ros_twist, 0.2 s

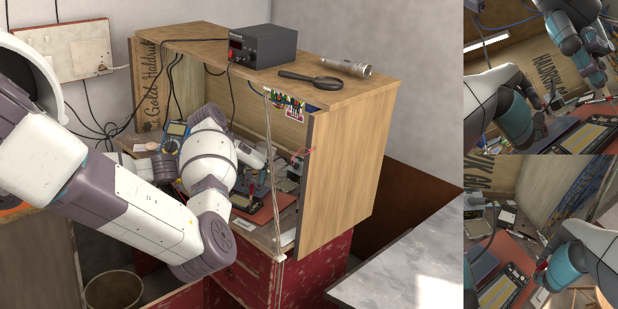R 736 -20 855, 7 -2 -100, 54 -84 5, 0, tips 22 44 152, 24 70 155, 9 56 79. L 791 97 827, 69 -31 -65, -65 11 -75, 0, tips 24 -45 133, 27 -72 136, 9 -54 92. Base. Camera -74 -853 1592, 58 66 -47, 76 -65 3

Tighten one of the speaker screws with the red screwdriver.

right_twist: {linear: {x: 0.004, y: -0.002, z: 0.023}, angular: {x: 0.00, y: 0.00, z: 0.09}}
right_gripper: {position: 0.000}
right_thumb: {thumb_x: 0.000, thumb_y: 0.000, thumb_z: 0.000}
right_index: {index_x: 0.000, index_y: 0.000, index_z: 0.000}
right_middle: {middle_x: 0.000, middle_y: 0.000, middle_z: 0.000}
left_twist: {linear: {x: 0.000, y: 0.000, z: 0.000}, angular: {x: 0.00, y: 0.00, z: 0.00}}
left_gripper: {position: 0.000}
left_thumb: {thumb_x: 0.000, thumb_y: 0.000, thumb_z: 0.000}
left_index: {index_x: 0.000, index_y: 0.000, index_z: 0.000}
left_middle: {middle_x: 0.000, middle_y: 0.000, middle_z: 0.000}
cmd_vel: {linear: {x: 0.000, y: 0.000}, angular: {z: 0.00}}
